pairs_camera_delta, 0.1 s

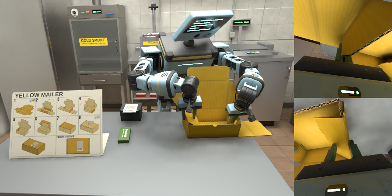R 218 98 1088, 10 75 66, -99 10 4, 42. L 455 119 1119, -2 64 76, -99 7 -9, 2. Base. Camera 583, -4 -93 -37

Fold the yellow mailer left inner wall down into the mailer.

R: position x=+1 y=+3 z=+1 rotation rx=+0.3 ry=-0.3 rz=+0.7 grip=-4 | L: position x=+0 y=+2 z=+1 rotation rx=+0.1 ry=-0.2 rz=+0.1 grip=-2 | base forward=+0 left=+0 turn_left=+0.0
